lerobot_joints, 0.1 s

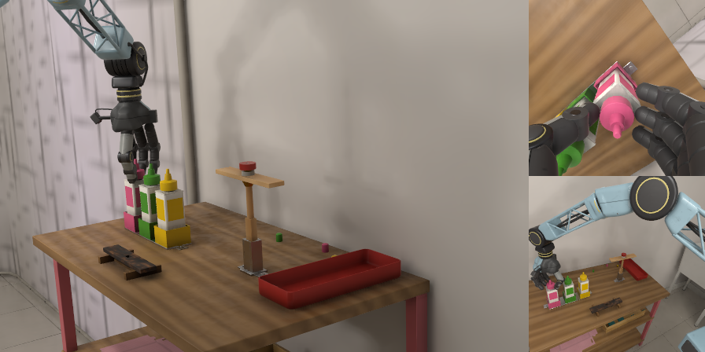R joints -40 59 8 65 -8 56 -4, 678 598 150, 1 1 -100, 60 80 1, 42, tips 0 -33 175, 30 31 177, 0 32 176, -30 32 178. Torso joints 583. Camera 165 -1229 516, 42 88 -21, 90 -44 -5
{"j1.pos": -40.1, "j2.pos": 59.1, "j3.pos": 7.7, "j4.pos": 64.7, "j5.pos": -8.3, "j6.pos": 56.1, "j7.pos": -4.5, "grip.pos": 28, "thumb_x.pos": 0.0, "thumb_y.pos": -32.9, "thumb_z.pos": 175.1, "index_x.pos": 30.3, "index_y.pos": 30.8, "index_z.pos": 177.3, "middle_x.pos": 0.0, "middle_y.pos": 32.5, "middle_z.pos": 176.1, "ring_x.pos": -30.3, "ring_y.pos": 32.0, "ring_z.pos": 177.5, "t1.pos": 583.0}

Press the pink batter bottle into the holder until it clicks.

{"j1.pos": -40.3, "j2.pos": 59.8, "j3.pos": 7.6, "j4.pos": 63.7, "j5.pos": -8.4, "j6.pos": 57.3, "j7.pos": -4.2, "grip.pos": 17, "thumb_x.pos": 0.0, "thumb_y.pos": -24.4, "thumb_z.pos": 173.5, "index_x.pos": 30.3, "index_y.pos": 26.1, "index_z.pos": 176.8, "middle_x.pos": 0.0, "middle_y.pos": 28.4, "middle_z.pos": 177.2, "ring_x.pos": -30.3, "ring_y.pos": 28.0, "ring_z.pos": 176.6, "t1.pos": 582.4}
